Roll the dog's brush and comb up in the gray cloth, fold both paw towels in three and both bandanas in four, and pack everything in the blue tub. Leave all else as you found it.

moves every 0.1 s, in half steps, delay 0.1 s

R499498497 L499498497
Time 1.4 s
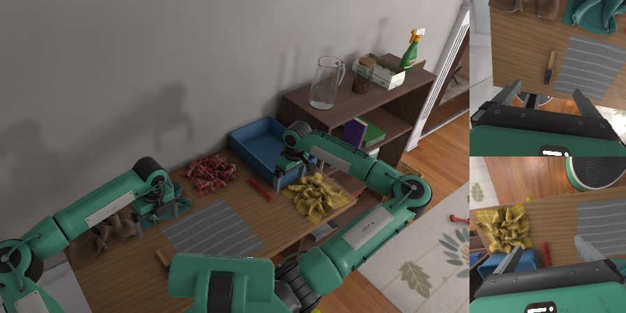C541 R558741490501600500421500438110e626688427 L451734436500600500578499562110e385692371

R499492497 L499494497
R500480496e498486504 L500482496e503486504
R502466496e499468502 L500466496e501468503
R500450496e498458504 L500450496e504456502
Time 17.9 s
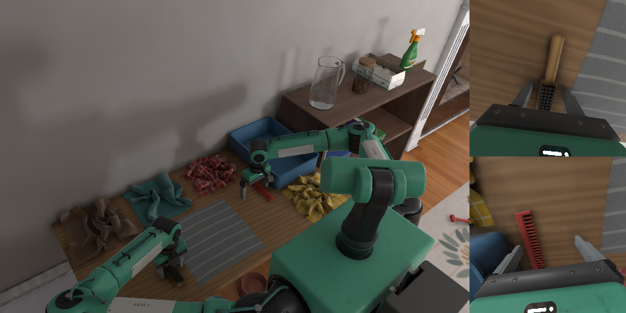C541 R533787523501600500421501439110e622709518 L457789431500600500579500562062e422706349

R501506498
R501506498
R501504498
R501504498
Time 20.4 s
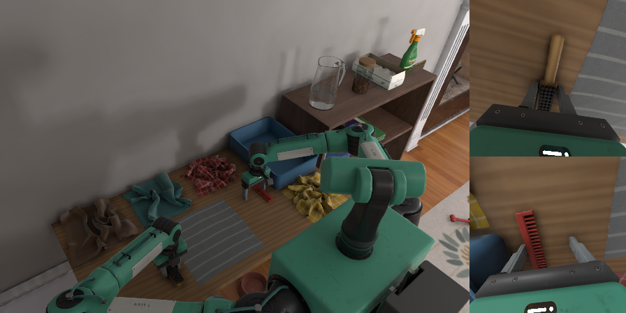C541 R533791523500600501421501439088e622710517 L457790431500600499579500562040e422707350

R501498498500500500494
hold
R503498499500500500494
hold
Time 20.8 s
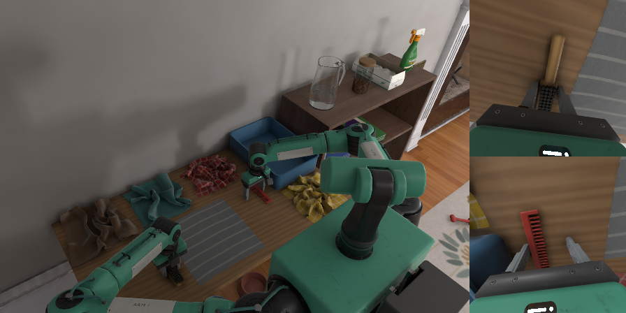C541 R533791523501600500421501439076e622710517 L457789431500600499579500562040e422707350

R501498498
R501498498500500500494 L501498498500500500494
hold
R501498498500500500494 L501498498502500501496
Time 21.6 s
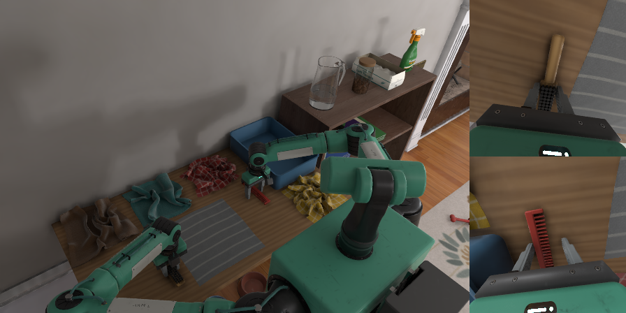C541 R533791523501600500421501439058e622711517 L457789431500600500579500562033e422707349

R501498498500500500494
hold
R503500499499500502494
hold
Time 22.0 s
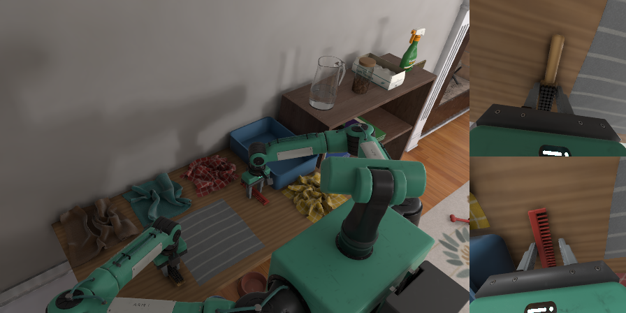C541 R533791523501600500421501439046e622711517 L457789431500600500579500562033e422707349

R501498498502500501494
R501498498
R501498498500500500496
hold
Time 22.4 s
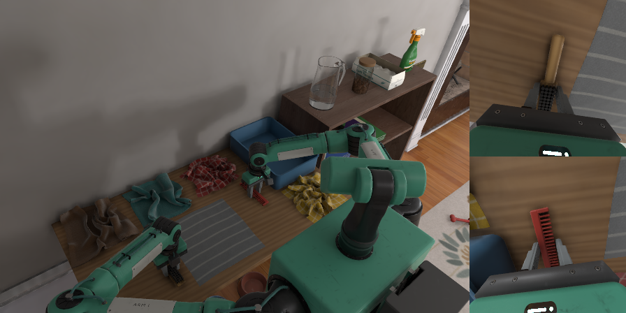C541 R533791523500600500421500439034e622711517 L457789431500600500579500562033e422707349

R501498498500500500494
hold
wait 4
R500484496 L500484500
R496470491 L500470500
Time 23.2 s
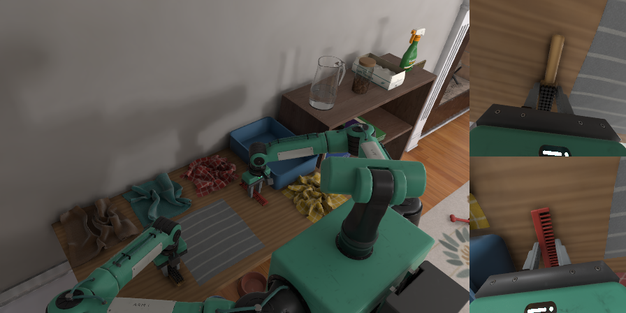C541 R533791523500600500421500439031e622711517 L457789431500600500579500562033e422707349

R491460482500496500500 L498460499500506500500
R486460475500488500500 L499460497500512500500
R482466470500480500500 L499464497500520500500
R479474467500472500500 L499472497500526500500
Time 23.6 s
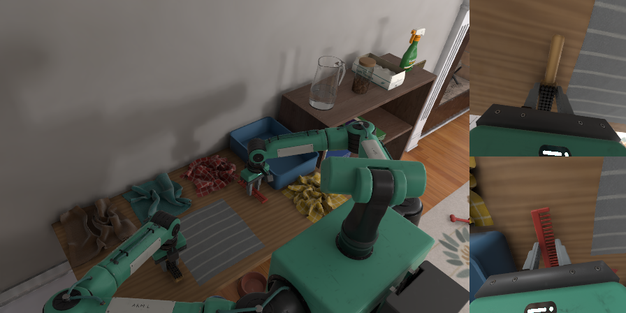C541 R530783519500600500424500435031e621708518 L457781431500600500582500557033e421704348

R478480464500468500500 L499480497499530502500
R477482461500468500500e472488501 L501482498500532500500
R475484456500468500500 L501484498500532500500
R474486455500468500500 L499486497500530500500e499486502
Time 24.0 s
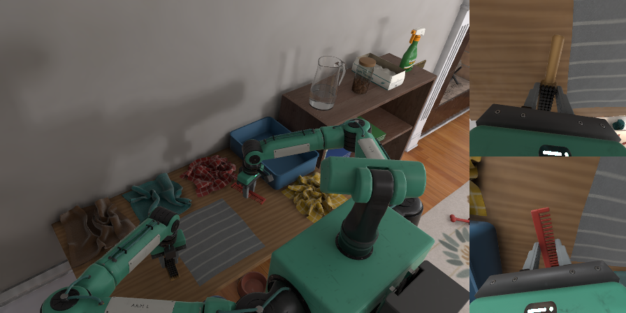C541 R526779511500600500441500419031e617706518 L457777431500600500593500537033e421702347

R475488453500468500500 L499488497500530500500
R475488453500468500500 L499488497500532500500
R475490453500468500500 L499490497500532500500
R474492455500468500500 L499490497500530500500
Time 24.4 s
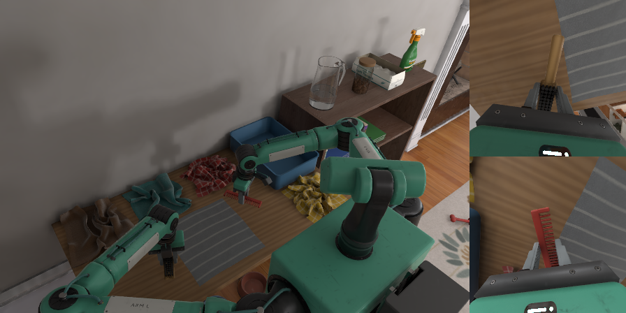C541 R520777501500600500462500408031e610705518 L456775430500600500599500515033e421700347

R474494455500468500500 L501492498502530501500
R475496453500468500500 L502492496502532501500
R474498455500470500500e458496494 L500492496500532500500
R474498455499470502500 L499492497500532500500
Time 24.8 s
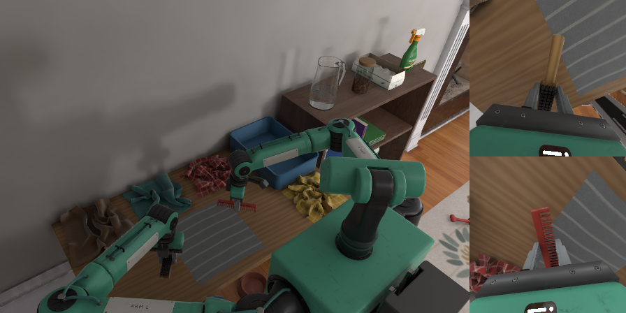C541 R514776492500600500485500401031e603705517 L456774430500600500600500492033e421699346

R472498454499470502500 L501494498500532500500
R474500451500472500500 L501494498499532502500
R470502449500472500500 L501492498499532502500
R468502448500472500500 L498492499500530500500e500488504
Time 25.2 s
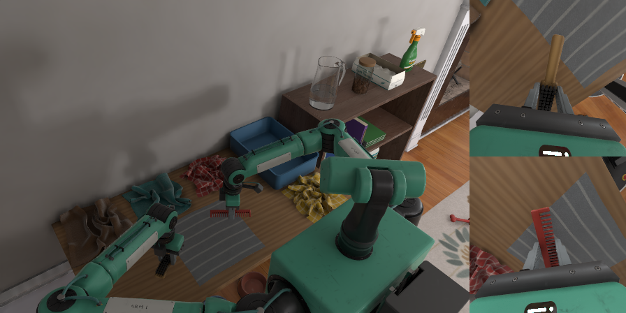C541 R508776482500600500506500400031e594705515 L456773430500600500595500469033e421698346

R468502448500472500500 L498494499500530500500e499488502
R470502449500472500500 L498494499500532500500
R471504451500472500500 L501494498500532500500
R474506455499472502500 L501494498502532501500
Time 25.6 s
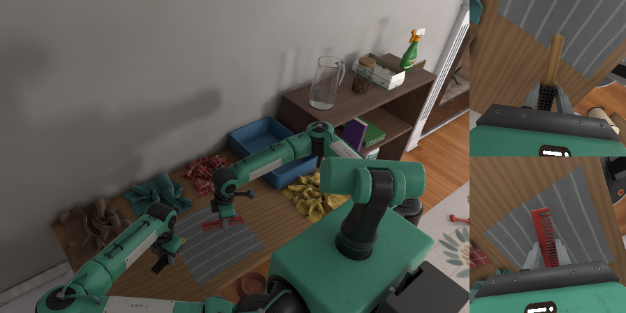C541 R501777471501600500527500404031e584706512 L455772430500600500585500447033e421697346

R476508459499472502500e461500484 L501496498502532501500
R480508465502472501500e465502484 L503496499500532500500
R485508472502472501500e472506485 L502494501500532500500
R490512479500474500500e480506490 L502496501500530500500
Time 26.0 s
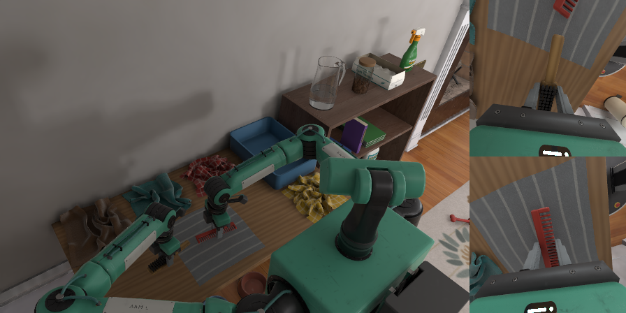C541 R496779463500600500546500411031e576707508 L455771430500600500570500429033e421697345

R497522489499480502500 L503498499500524500500
R500532496500486500500 L503498499499516502500
R503534499500492500500
R503528499 L503498499500502500500
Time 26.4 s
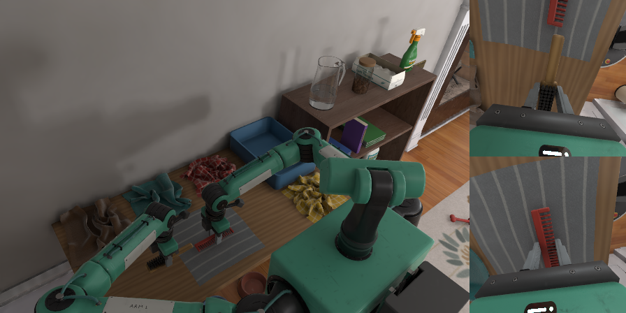C541 R494785461500600500558500418031e573709506 L455771430500600500558500419033e421696345

R503516499
hold
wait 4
R504498502 L504496500
hold
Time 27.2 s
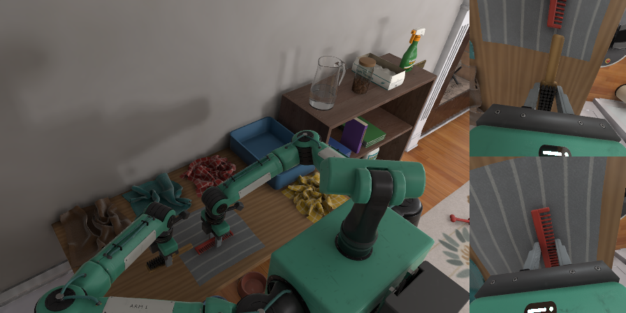C541 R494788461500600500558500419031e573712506 L454771430500600500558500419033e421696345

hold
hold
hold
R503502499
R503504499
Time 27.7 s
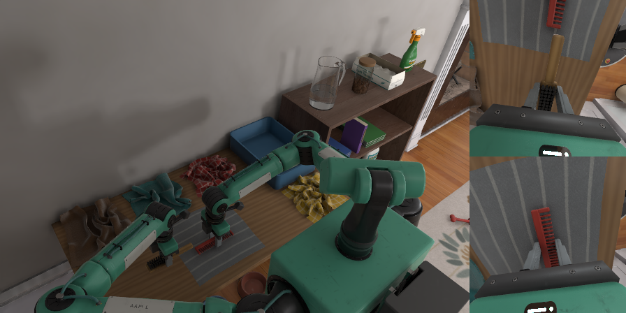C541 R495788461500600500558500419031e573712506 L455771430500600500558500419033e421696345

R503506499
R503504499
R503504499
R503504499
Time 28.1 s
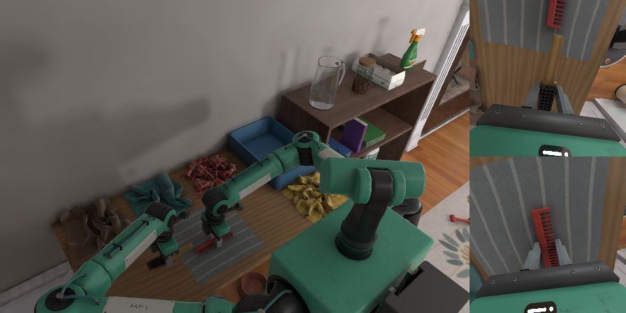C541 R495789461500600500558500419031e573713506 L455771430500600500558500419033e421696345

R503506499
hold
hold
R503498499
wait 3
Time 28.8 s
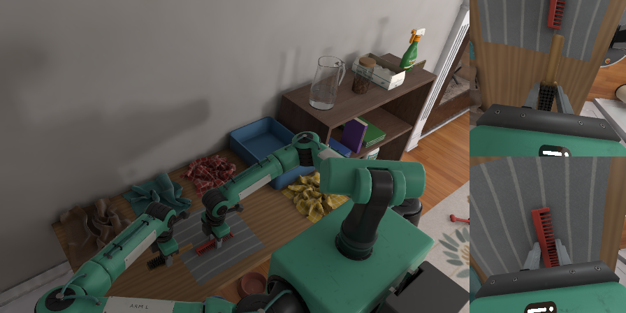C541 R495790461500600500558500419031e573713505 L455771430500600500558500419033e421696345

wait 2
R503496499500500500511
R503494499
R503488499
R503484499
R502476501
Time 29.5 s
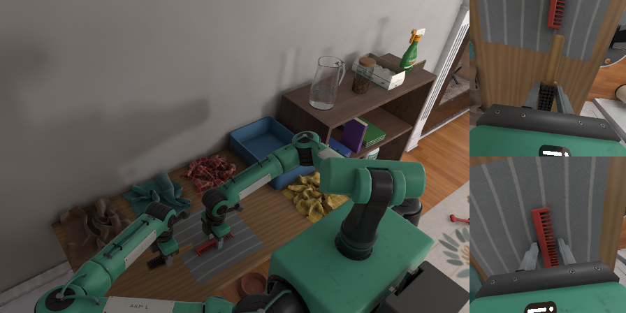C541 R495789461500600500558500419042e573713506 L455771430500600500558500419033e421696345

R503472499
R503480499
hold
hold
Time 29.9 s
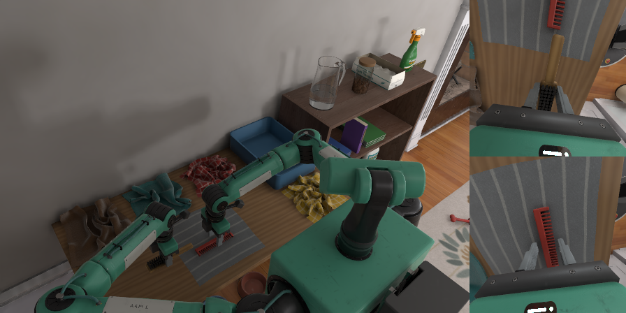C541 R495785461500600500558500419042e573711506 L455771430500600500558500419033e421696345

R514492503 L507498504
R529486506 L514498507
R546478510 L524498515
R559474512 L530498520
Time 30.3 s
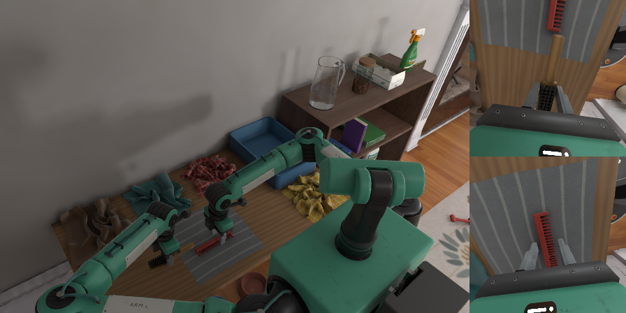C541 R497784462500600500558500419042e575710507 L456771430500600500558500419033e421696347

R563472512 L535500525
R564474511 L536502525
R561478509e550484517 L538504526
R557482507e546482515 L540504527
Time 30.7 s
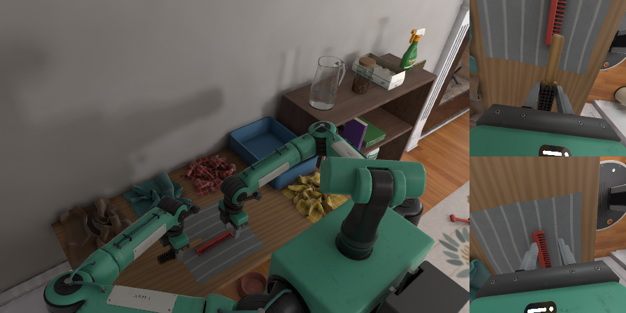C541 R511778464500600500558500419042e587707512 L463772436500600500558500419033e422697354

R555486503 L544504529
R554490501500500500495 L546504533
R553490502 L549504536e516500560
R554492501 L554508539
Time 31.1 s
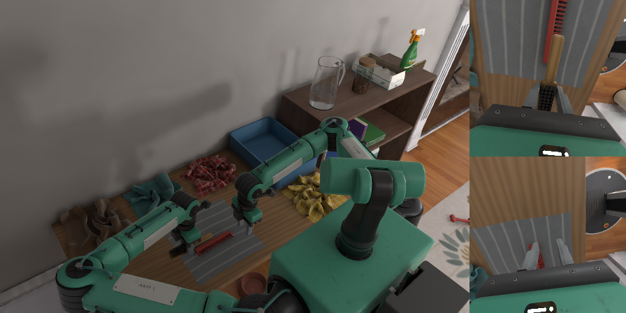C541 R522775466500600500558500419037e597704516 L472773443500600500558500419033e424699364

R550492499 L556510540
R547492497500500500494 L556512540
R542494497 L552516538
R539496495 L550520535
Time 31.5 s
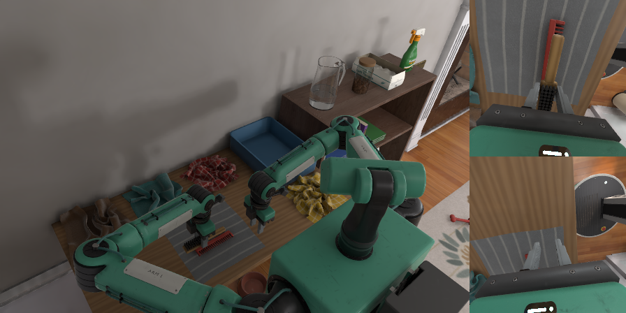C541 R531774466500600500558500419031e606703517 L482775451500600500558500419033e428700378

R530498495 L544526529
R523498494 L536532523
R516498495 L524530515e518514530
R509500496 L513522509
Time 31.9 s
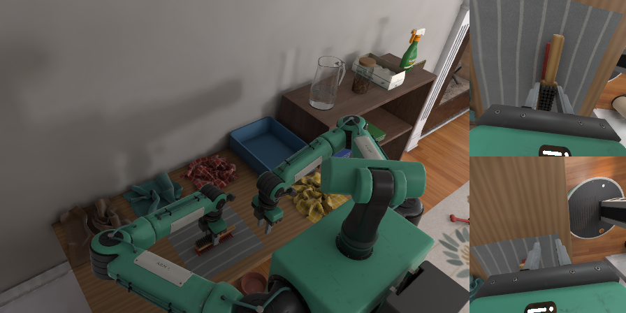C541 R538773465500600500558500419031e612703518 L491782459500600500558500419033e433705388

L505510503
hold
hold
L501498498
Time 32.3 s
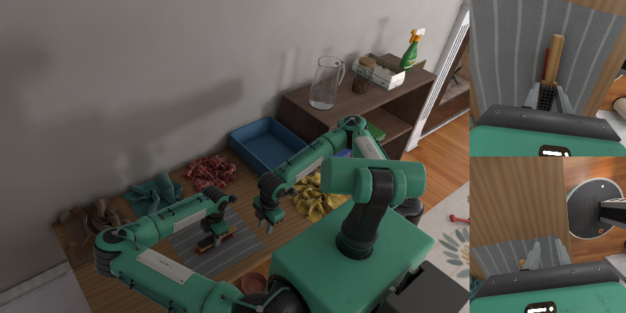C541 R539774465500600500558500418031e613703518 L492784460500600500558500419033e435705391

hold
R499498497
L499498497
hold
R499498497
hold
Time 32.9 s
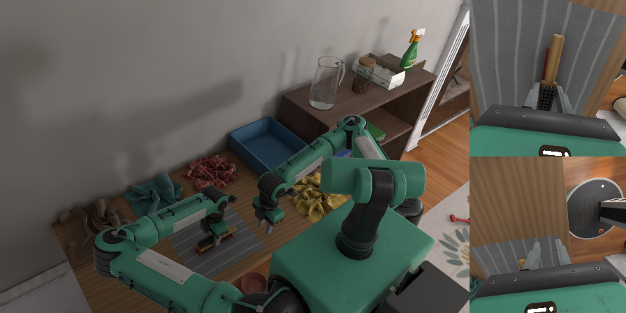C541 R539774465500600500558500419031e613703518 L492784459500600500558500419033e435705390

hold
L499500497
L497502496
L496504494
L496504494
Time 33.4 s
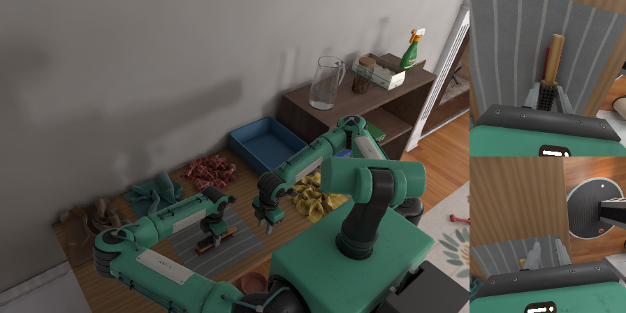C541 R538774465500600500558500419031e612703518 L492785459500600500558500419033e435706390

L496504495
L497504496
L499506497
L501506498
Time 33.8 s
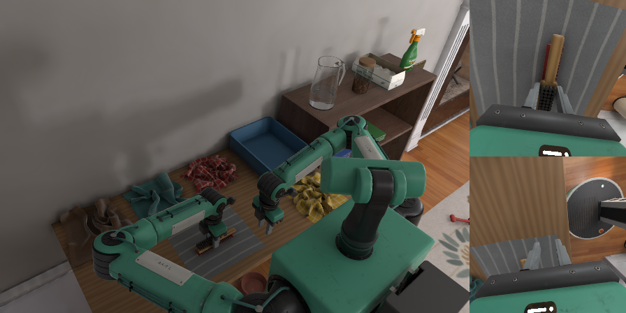C541 R538774465500600500558500419031e612703518 L491786459500600500558500419033e434706389

L501506498
L501504498
L501498498
hold
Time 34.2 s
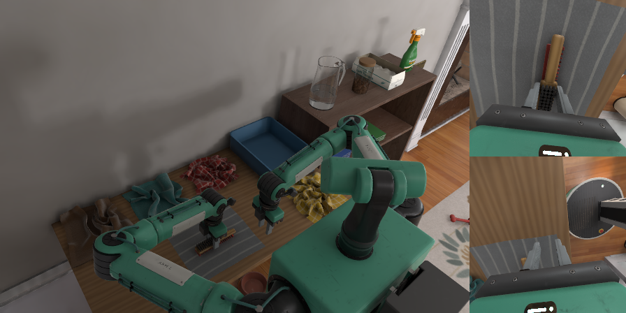C541 R538774465500600500558500419031e612703518 L491787459500600500558500419033e434707390

hold
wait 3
L499498497500500500515
hold
hold
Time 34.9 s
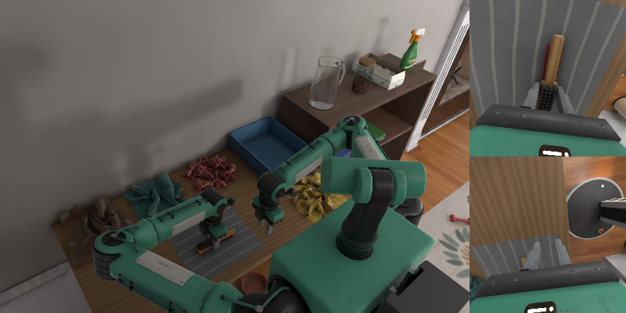C541 R538774465500600500558500419031e612703518 L491787459500600500558500419046e434707390

hold
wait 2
R496500494 L501484498
R492504489 L501468498
R488508485 L501452498
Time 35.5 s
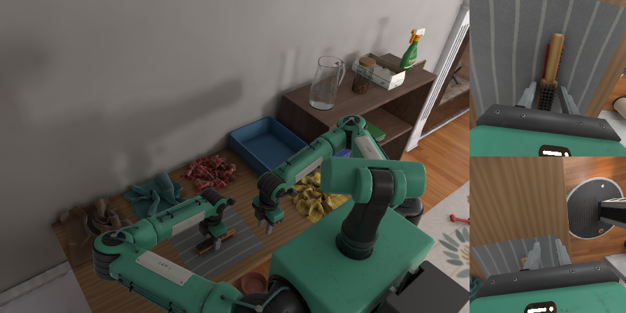C541 R538774465500600500558500419031e612703518 L491786459500600500558500419048e434706389

R485510481 L501448498
R484510483 L500462496
R485510486 L500484487500500500496
R487510486 L498496470
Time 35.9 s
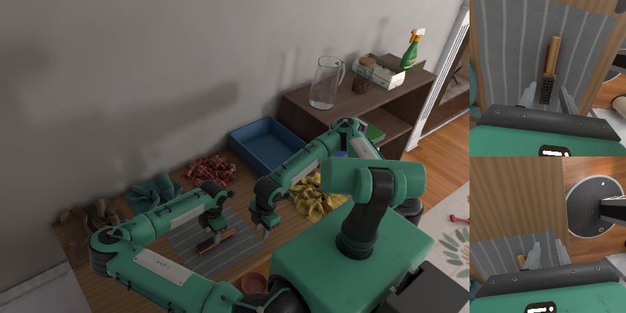C541 R535776461500600500558500419031e607705517 L491777458500600500558500419048e433702388

R489508487 L493498452
R490508488 L492500437
R489508490 L491502430500500500495e476498450
R491510491 L492504433e478498451
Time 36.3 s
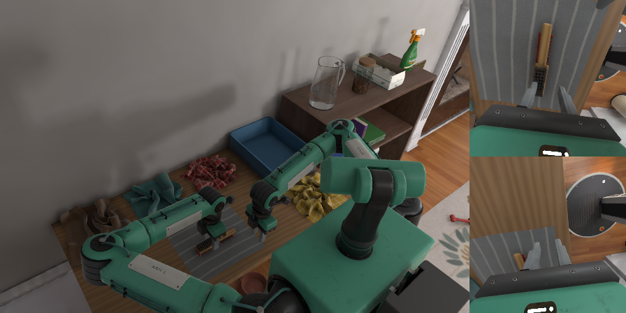C541 R532778459500600500558500419031e603707517 L490776450500600500558500419044e430702382

R493510492 L494504438500500500496e481496454
R495514493 L494512445
R496516495 L494518450498500499495
R496520495 L495526453498500499500
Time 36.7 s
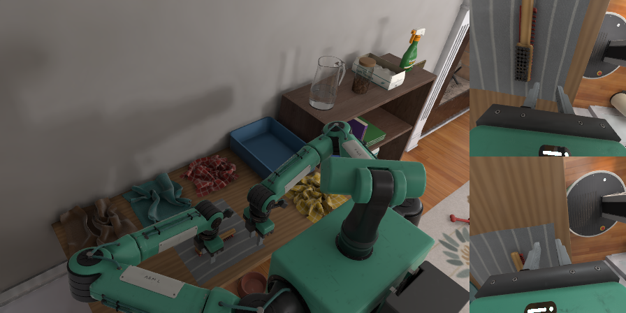C541 R531781458500600500558500419031e600709516 L488778437500600501558501419035e426701371

R497520496 L496530455
R499516497 L499526466
R499510497 L499518479
R501506498 L500508491
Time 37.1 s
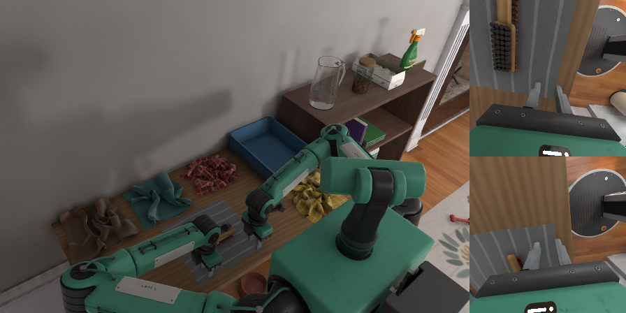C541 R530785457500600500558500419031e599711515 L487784428500600500558500419030e424705365

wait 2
L503498499
hold
R501504498 L500506500
R501512498 L499512502
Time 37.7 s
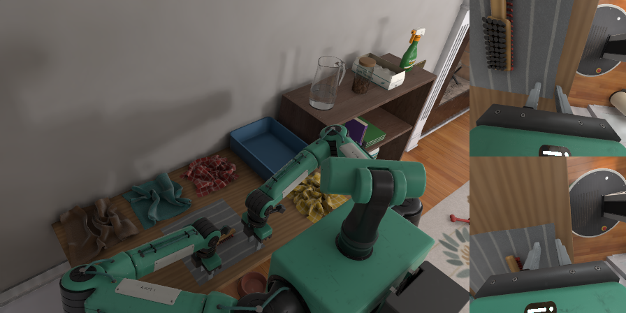C541 R530786457500600500558500419031e599712515 L487785427500600500558500419030e424705364

R500518500 L498516504
R500516500 L498514504
L501510503
hold
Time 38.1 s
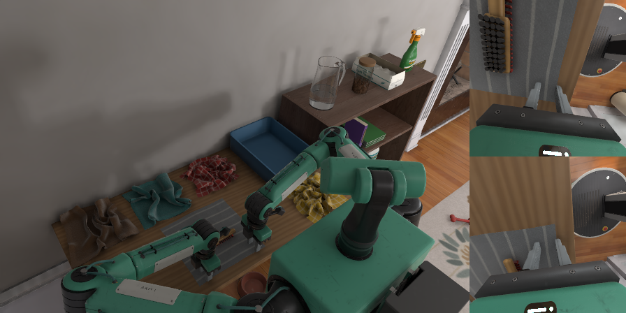C541 R529789457500600500558500419031e599714515 L487788427500600500558500419030e424707364

R503498499
hold
L501498498
hold
R501500498
R501502498 L501502498
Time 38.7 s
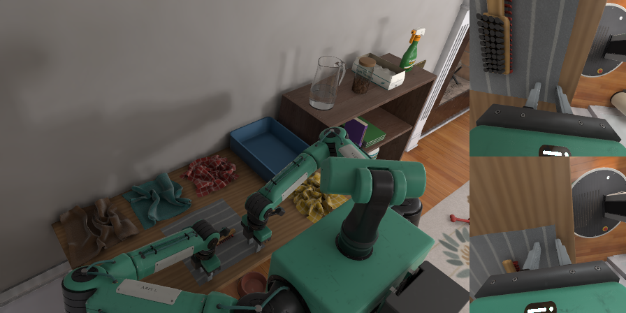C541 R529789457500600500558500419031e599714515 L487789428500600500558500419030e424707364

R501504498 L503504499
R501504498 L503504499
R501504498 L501504498
R502506501500500500497 L501506498
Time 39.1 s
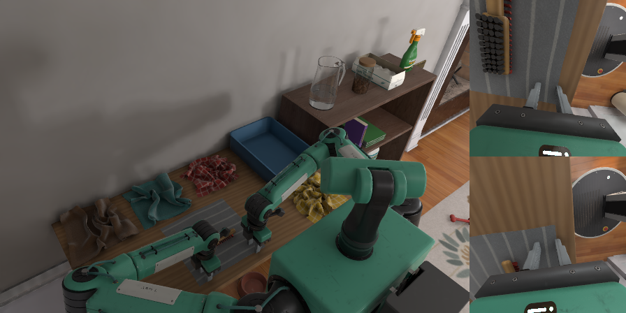C541 R529790457500600500558500419031e599714515 L487789428500600500558500419030e424708365

L501504498
R500504500
R500504500500500500497 L501504498500500500494
hold
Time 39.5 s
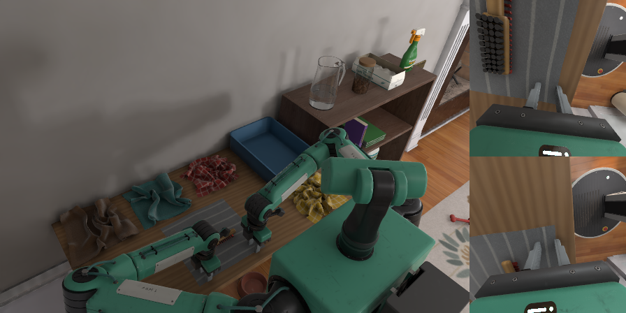C541 R529790457500600500558500419029e599715515 L487789428500600500558500419030e424708364

hold
hold
R502502501502500501495 L501504498500500500497
hold
R503504499
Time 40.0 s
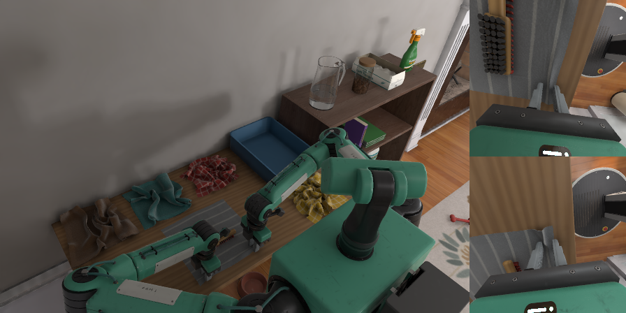C541 R529790457500600500558500419021e599715515 L487789428500600500558500419021e424708364

hold
R503504499500500500497 L501502498500500500495
R503504499500500500497
L500504500
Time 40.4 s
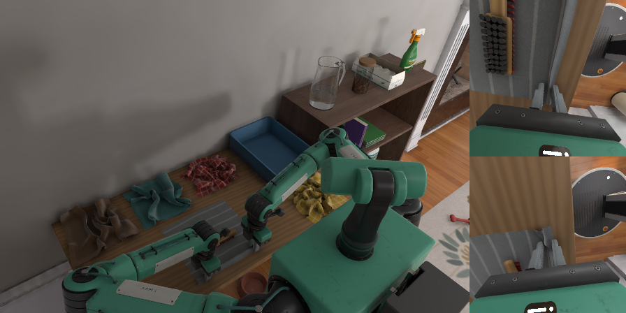C541 R529790457500600500558500419018e599715515 L487789428500600500558500419016e424708364

hold
R502504501500500500495 L501504498500500500497
hold
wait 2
R500504500500500500497 L501504498500500500496
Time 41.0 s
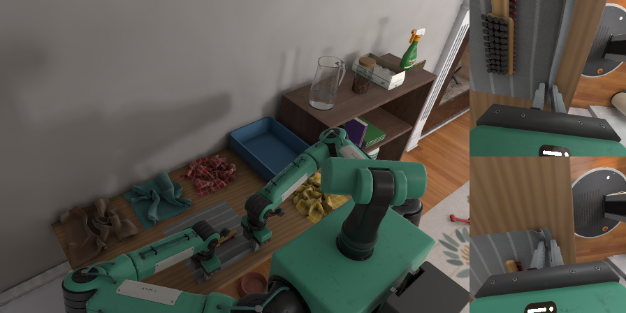C541 R529790457500600500558500419013e599715515 L487789428500600500558500419013e424708364

R500504500500500500497
hold
hold
R503502499502500501497 L500504500500500500497
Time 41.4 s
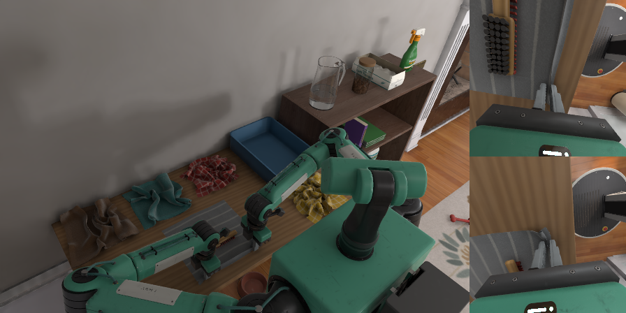C541 R529790457500600499558500419010e599715515 L487789428500600500558500419009e424708364

hold
R503504499500500500504 L500504500500500500504
hold
R503504499500500500495 L501504498500500500495
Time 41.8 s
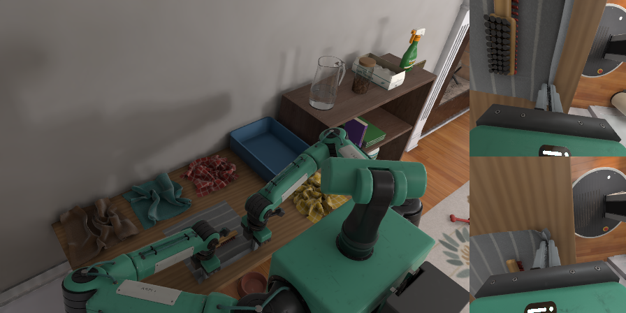C541 R529790457500600500558500419007e599715515 L487789428500600500558500419005e424708364

hold
R503504499
hold
hold
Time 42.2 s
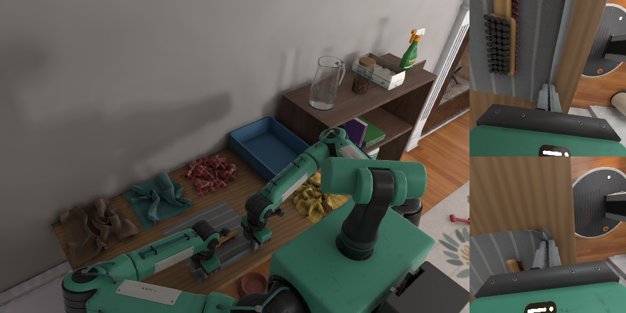C541 R529790457499600500558500419007e599715515 L487789428500600500558500419002e424708364

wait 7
R503500499 L501498498
R502494501 L500492500
R501484503 L499484502499500502500
R498474504 L498476504
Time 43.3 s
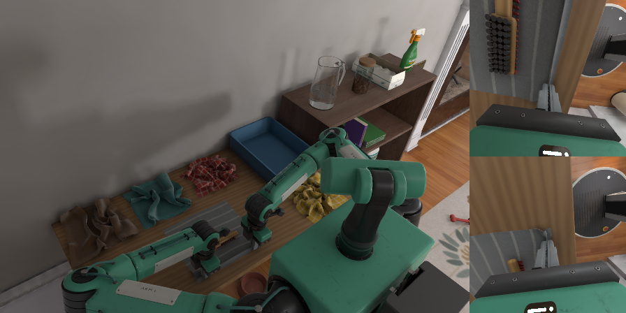C541 R529790457500600500558500419002e599714515 L486789428500600500558500419002e424708364

R497474505497500496500 L497472505498500499500
R496476507494500495500 L496474507495500497500
R495476509492500494500 L495476511493500496500
R494478512492500494500 L495478511491500495500
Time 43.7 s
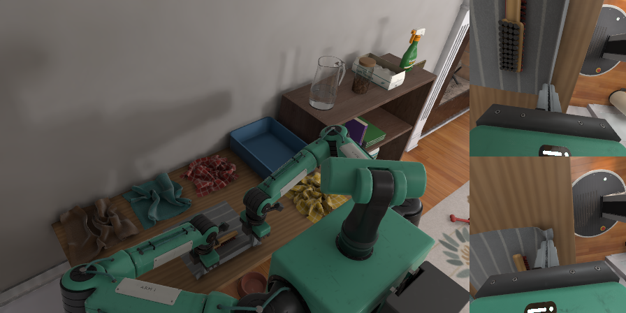C541 R529786458501600498558498419002e599712515 L486784429501600499558499419002e424705365

R493480514492502494500 L492480512490500493500
R491482513490502493500 L490482515490500493500
R491484513490500493500 L490484515490500493500
R490486515490500493500 L490486515489500495500
